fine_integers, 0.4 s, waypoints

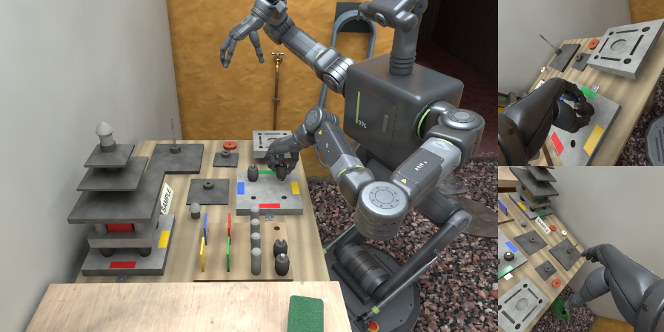R 361 -326 321, -1 0 -100, 99 -15 -1, 96, tips 15 -12 123, 21 106 124, 4 106 125, -13 107 122, -28 104 102. L 348 -87 58, 2 -2 -100, -56 83 -2, 27, tips 15 -27 124, 23 -69 125, 6 -69 125, -10 -42 56, -22 -42 51. Base. Camera 857 695 700, -37 -74 -56, -89 45 0
36096,-32592,32105,-23813,-20378,46,9600,1495,-1210,12304,2111,10570,12422,396,10636,12531,-1254,10673,12161,-2815,10438,10221,34792,-8736,5777,-9169,29938,-353,2685,1502,-2694,12385,2334,-6903,12506,557,-6854,12461,-1048,-4236,5619,-2179,-4157,5089,0,0,0

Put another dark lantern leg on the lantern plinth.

36104,-32603,32101,-23815,-20381,53,9600,1492,-1200,12307,2112,10562,12425,393,10631,12533,-1256,10666,12164,-2816,10434,10224,34726,-8712,4549,-9161,29953,-338,1225,1606,-4013,12015,2274,-6204,12311,637,-6316,12313,-1071,-4261,5589,-2137,-4155,5084,1,-3,-1
